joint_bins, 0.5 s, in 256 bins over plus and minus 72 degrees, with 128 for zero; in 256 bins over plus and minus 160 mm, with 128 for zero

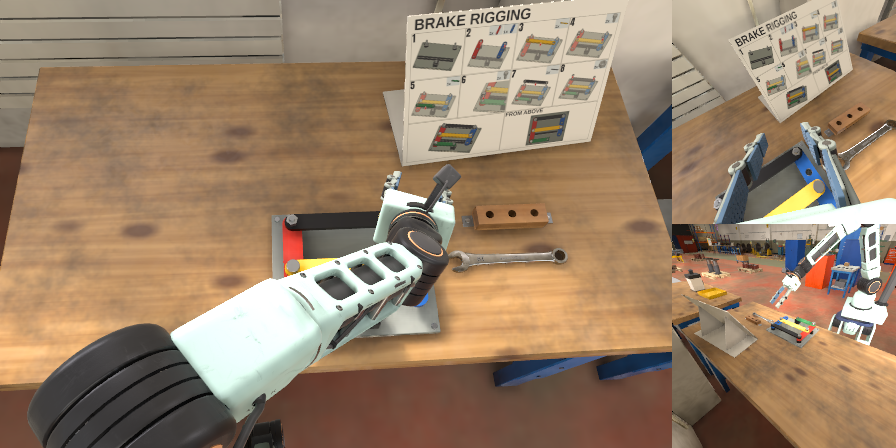R joints 53 20 -8 113 84 25 75, 425 -477 1061, 65 -36 -67, -48 -88 1, 60. Torso joints 363. Base. Camera 76 -222 1812, 38 -14 -91, -23 -97 5

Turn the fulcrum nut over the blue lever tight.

done
